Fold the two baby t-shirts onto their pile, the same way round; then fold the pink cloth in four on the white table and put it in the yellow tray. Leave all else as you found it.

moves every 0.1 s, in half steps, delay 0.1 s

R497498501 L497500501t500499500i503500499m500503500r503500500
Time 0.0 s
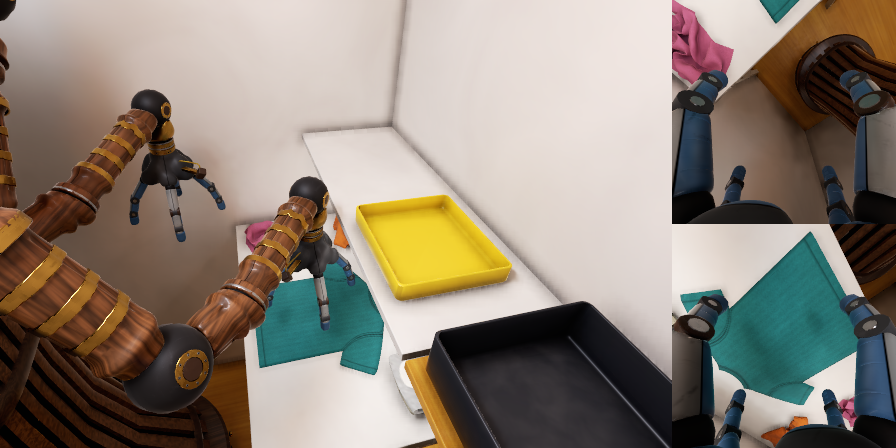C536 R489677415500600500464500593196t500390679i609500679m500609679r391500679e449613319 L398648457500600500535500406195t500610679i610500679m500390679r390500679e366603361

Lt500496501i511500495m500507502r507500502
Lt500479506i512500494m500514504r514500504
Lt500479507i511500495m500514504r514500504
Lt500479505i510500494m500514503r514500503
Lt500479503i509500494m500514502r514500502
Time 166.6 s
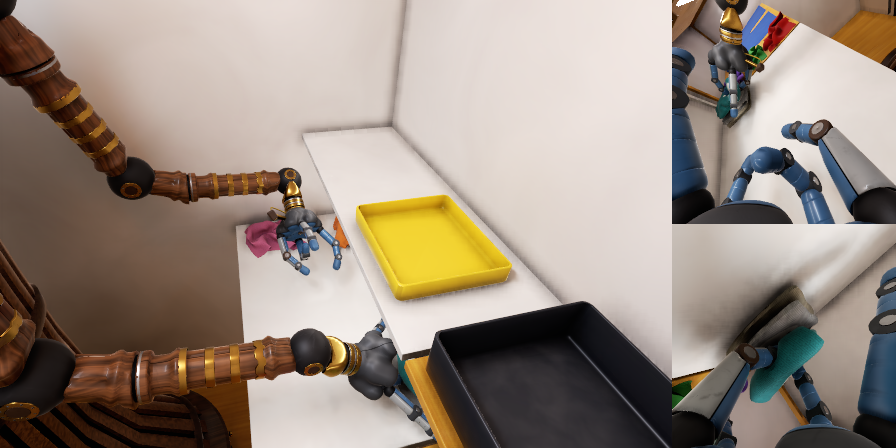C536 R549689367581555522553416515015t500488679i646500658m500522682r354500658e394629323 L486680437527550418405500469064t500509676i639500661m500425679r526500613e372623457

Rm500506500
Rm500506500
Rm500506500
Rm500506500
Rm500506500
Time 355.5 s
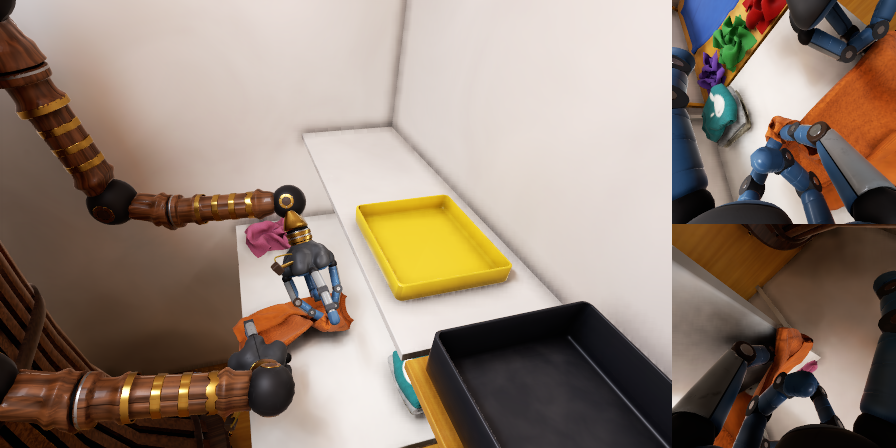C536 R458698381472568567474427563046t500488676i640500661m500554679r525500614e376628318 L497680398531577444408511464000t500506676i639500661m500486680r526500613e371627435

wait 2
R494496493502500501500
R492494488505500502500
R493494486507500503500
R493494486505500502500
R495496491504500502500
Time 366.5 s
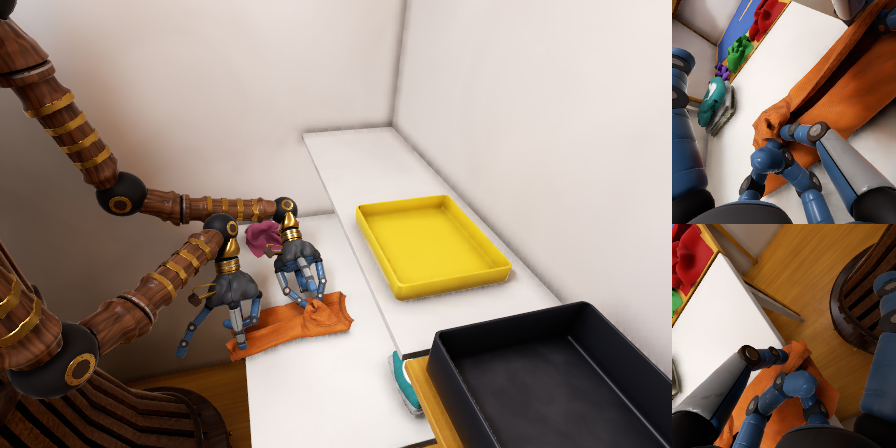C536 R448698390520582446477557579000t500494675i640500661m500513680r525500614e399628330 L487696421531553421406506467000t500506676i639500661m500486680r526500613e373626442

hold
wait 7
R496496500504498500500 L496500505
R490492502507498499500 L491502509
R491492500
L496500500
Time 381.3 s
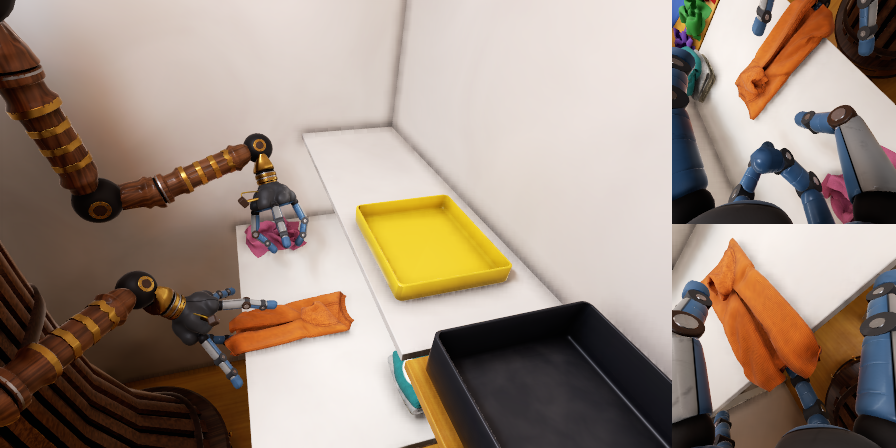C536 R443704401564575518428566480122t500371670i642500661m500513679r354500658e370624292 L468675457529582450406515470050t500535679i639500661m500465679r526500613e359628438

R498488499
hold
hold
hold
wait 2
R501494498501500498500
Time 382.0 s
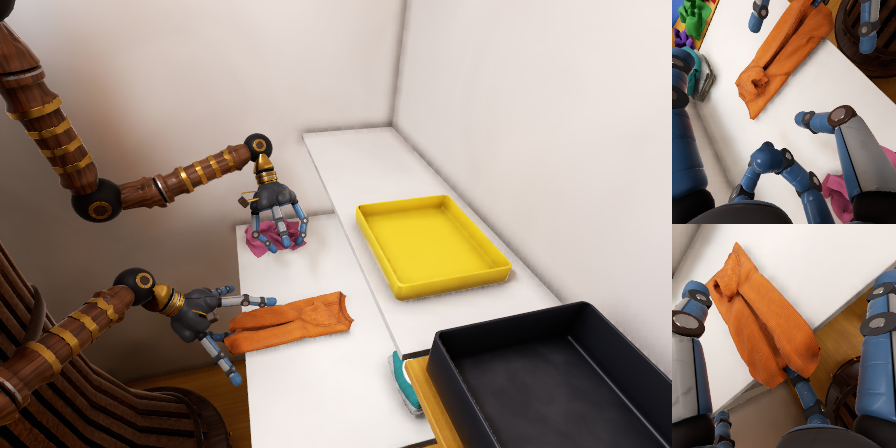C536 R443702401564575518428566480122t500371670i642500661m500513679r354500658e369624292 L468675457529582450406515470050t500535679i639500661m500465679r526500613e359628438

R503490497500500496500
R505488498501500494500
R505488498
R503492497501500498500
R501498498501500498500
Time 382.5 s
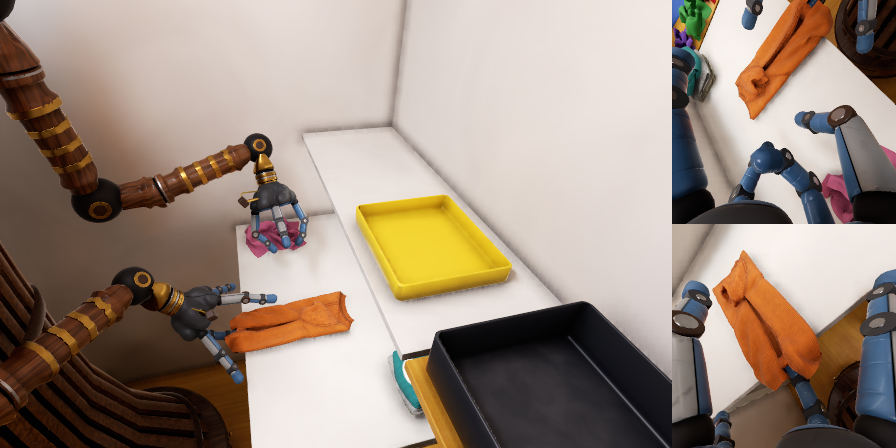C536 R444699401566573518430569481122t500371670i642500661m500513679r354500658e369624291 L468675457529582450406515470050t500535679i639500661m500465679r526500613e359628438

hold
hold
hold
Rt500516508m500493497
Rt500523511
Rt500523510m500494497
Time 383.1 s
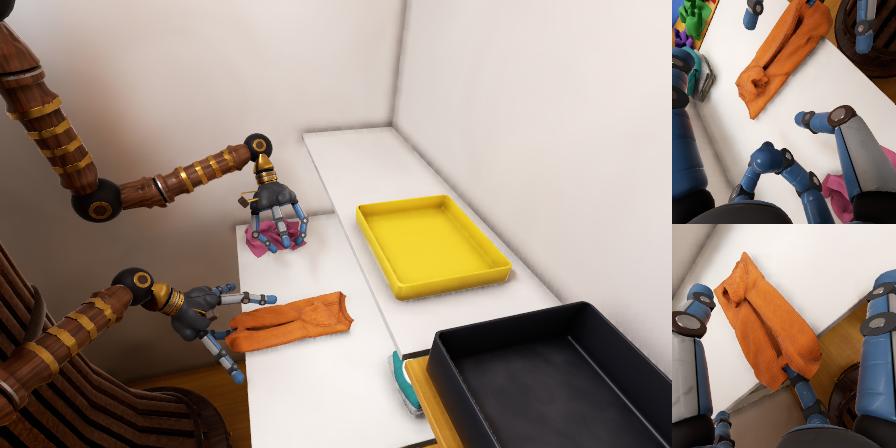C536 R444700401567572518431569481104t500385677i642500661m500508677r354500658e369624291 L468675457529582450406515470050t500535679i639500661m500465679r526500613e359628438

Rt500525508
Rt500526506
Rt500526504
Rt500523503
Rt500519502
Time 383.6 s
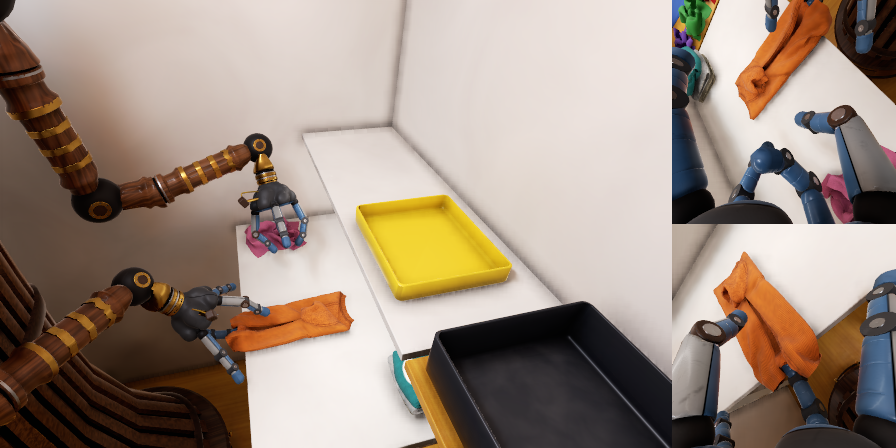C536 R444700401567572518431569481062t500425687i642500661m500506676r354500658e369624291 L468675457529582450406515470050t500535679i639500661m500465679r526500613e359628438

Rt500517501
Rt500517500
Rt500517500
Rt500516499
Rt500516498
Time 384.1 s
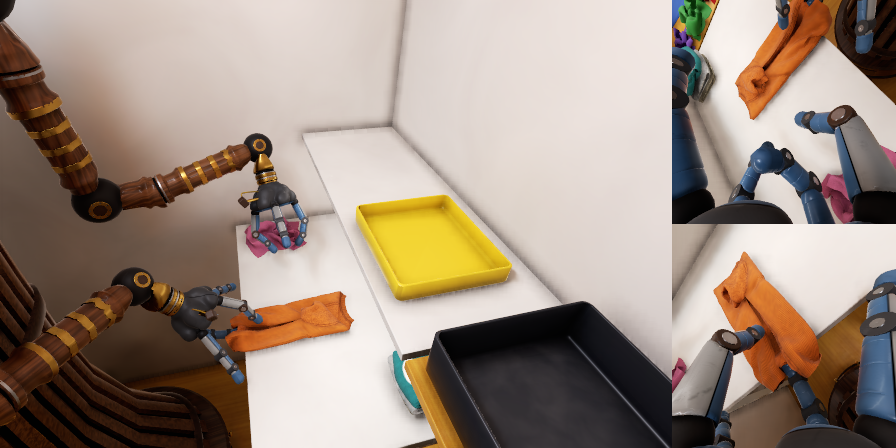C536 R444700401567572518431569481034t500453687i642500661m500506676r354500658e369624291 L468675457529582450406515470050t500535679i639500661m500465679r526500613e359628438

Rt500517497
Rt500516497
Rt500515497
Rt500515496
Rt500516495
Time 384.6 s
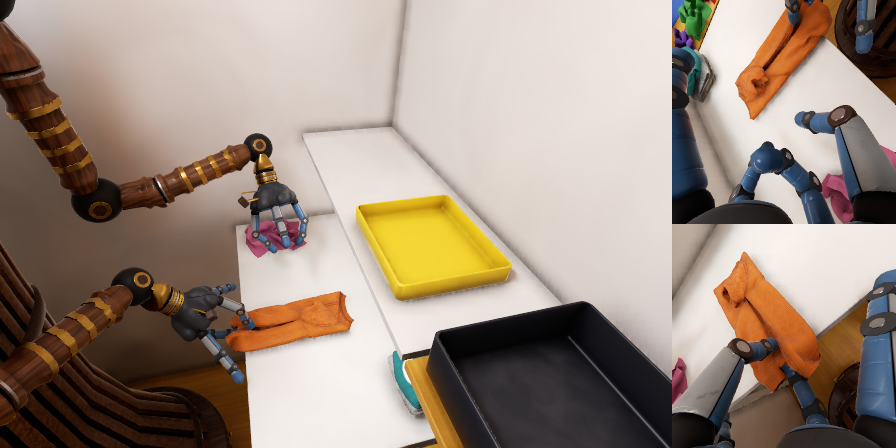C536 R444700401567572518431569481008t500478683i642500661m500506676r354500658e369624291 L468675457529582450406515470050t500535679i639500661m500465679r526500613e359628438

Rt500516494
hold
hold
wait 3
R498494499 L497494503502500501500
R500490500 L492492507504500500500
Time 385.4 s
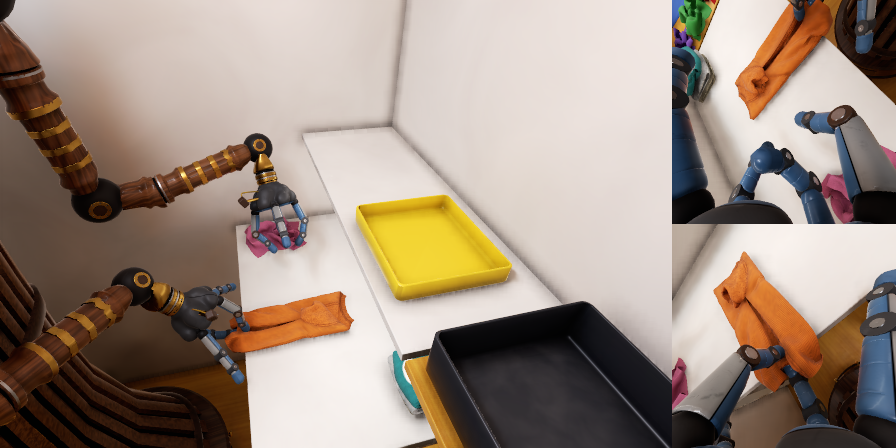C536 R444700401567572518431569481000t500488680i642500661m500508677r354500658e369624291 L468674457529582450406515470050t500535679i639500661m500465679r526500613e360628438

R500486500499500502500 L490488513504500500500
R503482499500500504500 L485484518506500501500
R504476500499500506500 L480480524508498501500
R506474501498500505500 L477480527508498501500
R508470501498500505500 L478480530511498500500
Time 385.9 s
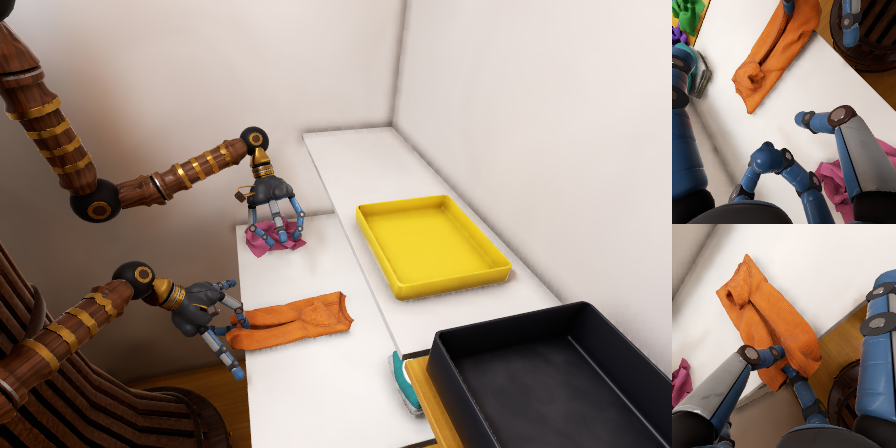C536 R445696401565574518428567480000t500488680i642500661m500508677r354500658e369624291 L465671462529584454406516470050t500535679i639500661m500465679r526500613e358628438

R512468503499500508500 L478480530511500500500
R514468504498500510500 L476482529510500502500
R515468507498500510500 L475484531510498502500
R519466506497500512500 L475488531510498502500
R524466506496502514500 L475488531510500502500
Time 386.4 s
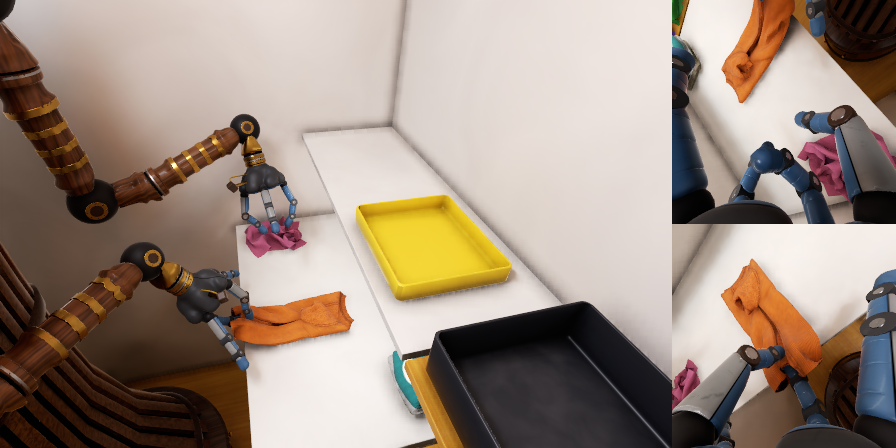C536 R448687402558580516423560479000t500488680i642500661m500508677r354500658e371625294 L458666472529589464406518470050t500535679i639500661m500465679r526500613e356629437

R527468508496502514500 L474490528510500502500
R530470511496500514500 L475492526510498502500
R534470511496500514500 L479494523510498502500
R535474509496500514500 L481494522510500502500
R535478509496500514500 L482496520510500502500
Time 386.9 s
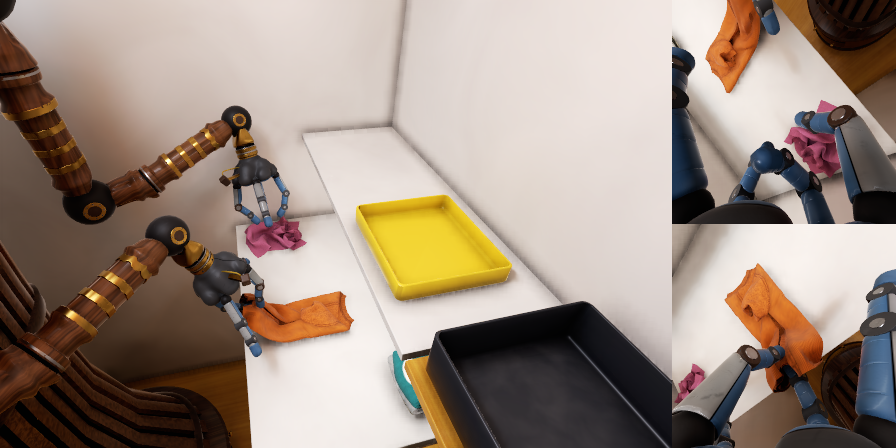C536 R457679405547587513416549477000t500488680i642500661m500508677r354500658e378628304 L452665480527592472406519471050t500535679i639500661m500465679r526500613e355629437

R537480510496500514500 L483498519510498502500
R538484513497500512500 L484498517511498500500
R539486511497500512500 L486496516509498500500
R539486511497500512500 L488498512509498500500
R541488512498500510500 L490500508509500500500
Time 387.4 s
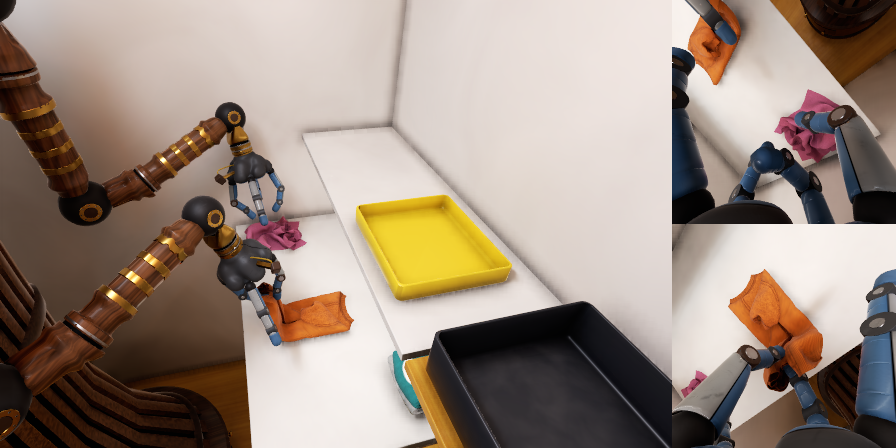C536 R467675408536593510411538475000t500489680i642500661m500508677r354500658e387629316 L448664486527594481406521472050t500535679i639500661m500465679r526500613e352629435

R542492510498502510500 L493498506506500501500
R542496510498502510500 L495498506
R541502512499500508500 L497498503504500502500
R539506511497500507500 L497498501
R537510510497500507500 L497498501
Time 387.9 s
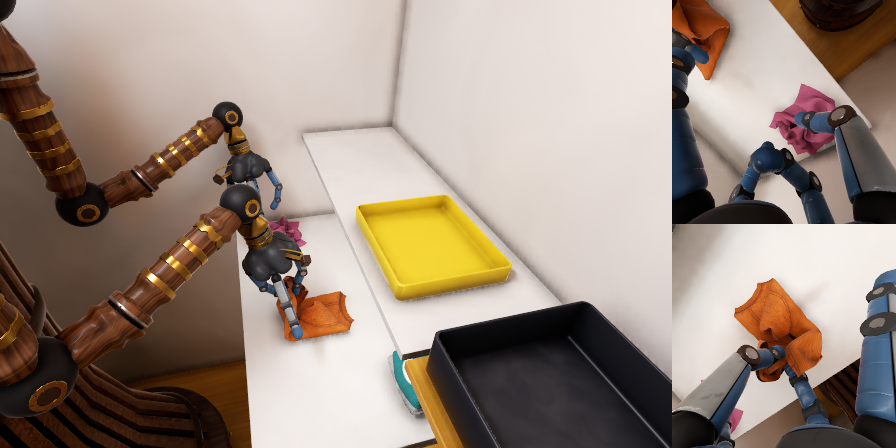C536 R478674412528596508408529475000t500489680i642500661m500508677r354500658e397629327 L447664488526595485406522473050t500535679i639500661m500465679r526500613e352629435

R537512510499500508500 L497498501502498501500
R537514510499500506500 L498498499
R537516510499500506500 L498498499503500499500
R535520509499500506500
R533520508499500506500
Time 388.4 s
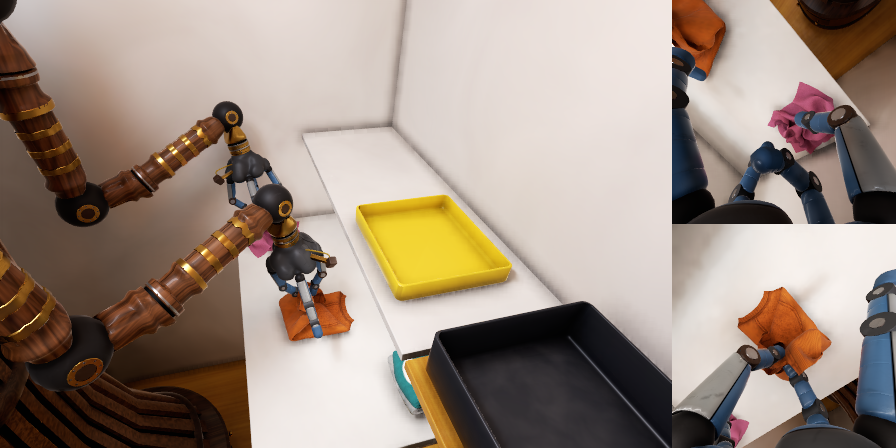C536 R488678415522597505406522474000t500489680i642500661m500508677r354500658e405627334 L447664488526596487406522472050t500535679i639500661m500465679r526500613e352629435

R530524507499500506500
R528528506500500504500
R522526505499500502500
R516520503499500502500
R511514500501500503500
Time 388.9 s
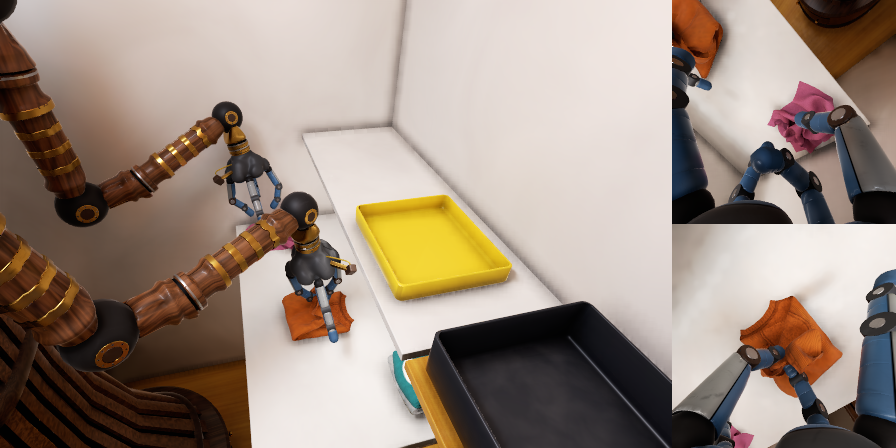C536 R496686418516599504405516474000t500489680i642500661m500508677r354500658e413625340 L447664488526596487406522472050t500535679i639500661m500465679r526500613e351629434

R509510500 L499498497
R504504500500500500500
hold
hold
hold
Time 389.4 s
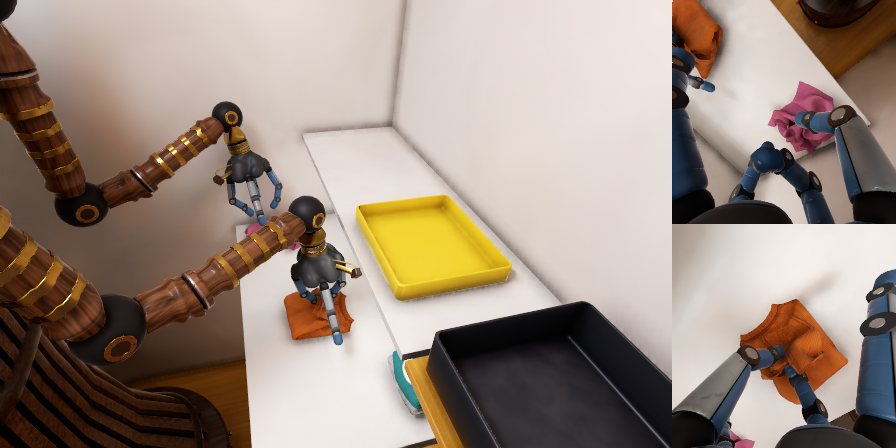C536 R498688418515599504405515474000t500489680i642500661m500508677r354500658e414624341 L447664488526596487406522472050t500535679i639500661m500465679r526500613e351629434

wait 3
R504496500
R511494500
R509494500
hold
hold
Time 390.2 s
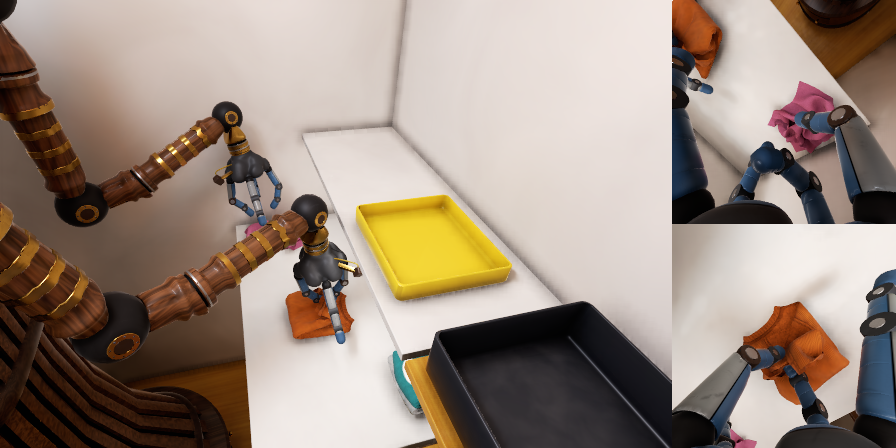C536 R499688419515599504405515474000t500489680i642500661m500508677r354500658e415624342 L447664488526596487406522472050t500535679i639500661m500465679r526500613e351629434

hold
Rt500493500m500504502
hold
Rt500492500
Rt500492500
Rt500492500
